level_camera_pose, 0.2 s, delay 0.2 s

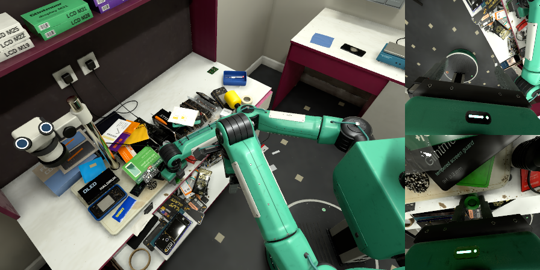R -143 983 484, 0 100 0, 64 0 77, 31. L 64 665 351, 0 100 0, -9 0 100, 110. Camera 1089, -2 80 60, 100 3 0
R464746371500600500564500577031 L516666338500600500491500600110

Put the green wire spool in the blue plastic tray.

R466732374500600500565500576000
